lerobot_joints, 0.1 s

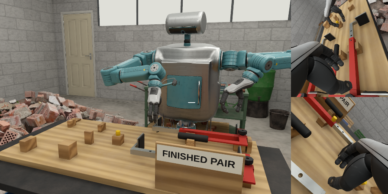R joints 82 28 -78 117 43 -93 78, 490 -62 913, -5 0 -100, 100 8 -5, 33, tips 15 23 124, 21 71 125, 4 72 125. L joints 121 79 -111 125 105 -52 -20, 419 255 966, 0 0 -100, -49 87 0, 40, tips 15 -19 125, 21 -75 125, 4 -74 126. Torso joints 254. Base. Camera 1411 221 1222, -92 -33 -22, -34 94 0
{"right_j1.pos": 82.3, "right_j2.pos": 28.0, "right_j3.pos": -78.4, "right_j4.pos": 116.7, "right_j5.pos": 43.5, "right_j6.pos": -93.2, "right_j7.pos": 77.7, "right_grip.pos": 35, "right_thumb_x.pos": 14.8, "right_thumb_y.pos": 22.7, "right_thumb_z.pos": 124.1, "right_index_x.pos": 20.6, "right_index_y.pos": 70.7, "right_index_z.pos": 125.3, "right_middle_x.pos": 3.9, "right_middle_y.pos": 71.6, "right_middle_z.pos": 125.0, "left_j1.pos": 120.9, "left_j2.pos": 78.9, "left_j3.pos": -111.1, "left_j4.pos": 124.9, "left_j5.pos": 104.9, "left_j6.pos": -51.8, "left_j7.pos": -20.1, "left_grip.pos": 42, "left_thumb_x.pos": 15.3, "left_thumb_y.pos": -19.3, "left_thumb_z.pos": 124.5, "left_index_x.pos": 21.5, "left_index_y.pos": -74.9, "left_index_z.pos": 125.4, "left_middle_x.pos": 4.3, "left_middle_y.pos": -74.1, "left_middle_z.pos": 125.6, "t1.pos": 253.7, "forward.pos": 0.0, "left.pos": 0.0, "turn_left.pos": 0.0}

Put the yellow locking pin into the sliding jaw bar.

{"right_j1.pos": 82.4, "right_j2.pos": 36.3, "right_j3.pos": -76.9, "right_j4.pos": 115.5, "right_j5.pos": 45.5, "right_j6.pos": -85.9, "right_j7.pos": 69.0, "right_grip.pos": 35, "right_thumb_x.pos": 14.9, "right_thumb_y.pos": 22.6, "right_thumb_z.pos": 124.0, "right_index_x.pos": 20.6, "right_index_y.pos": 70.7, "right_index_z.pos": 125.2, "right_middle_x.pos": 3.9, "right_middle_y.pos": 71.7, "right_middle_z.pos": 125.0, "left_j1.pos": 121.1, "left_j2.pos": 78.9, "left_j3.pos": -110.9, "left_j4.pos": 124.9, "left_j5.pos": 105.0, "left_j6.pos": -52.1, "left_j7.pos": -20.0, "left_grip.pos": 42, "left_thumb_x.pos": 15.5, "left_thumb_y.pos": -19.1, "left_thumb_z.pos": 124.5, "left_index_x.pos": 21.4, "left_index_y.pos": -75.4, "left_index_z.pos": 125.3, "left_middle_x.pos": 4.3, "left_middle_y.pos": -74.1, "left_middle_z.pos": 125.7, "t1.pos": 252.4, "forward.pos": 0.0, "left.pos": 0.1, "turn_left.pos": 0.0}
